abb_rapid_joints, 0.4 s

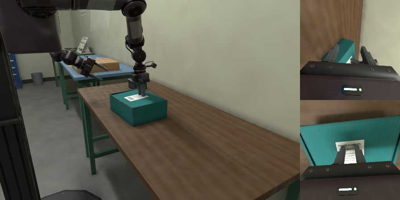R joints 92 0 -126 72 -55 8 -19, 518 6 111, 7 0 -100, 7 -100 0, 25. L joints -22 90 -50 133 42 -19 -36, 384 263 186, 83 -23 -50, 48 -14 86, 60. Torso joints 845. Base. Camera 32 -950 446, 46 82 -33, 87 -49 0
T_ROB_R: MoveAbsJ [92.0,0.0,-125.5,71.8,-55.2,8.4,-18.9], vmax, fine, tool0;
T_ROB_R: g_MoveTo 25.5;
T_ROB_L: MoveAbsJ [-21.7,90.3,-50.1,132.8,42.4,-19.2,-36.0], vmax, fine, tool0;
T_ROB_L: g_MoveTo 60.3;
Set_torso [844.7];
Set_base [0.0,0.0,0.0];

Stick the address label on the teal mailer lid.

T_ROB_R: MoveAbsJ [92.2,1.3,-124.9,75.6,-55.4,6.4,-17.2], vmax, fine, tool0;
Set_base [0.1,-0.2,0.0];
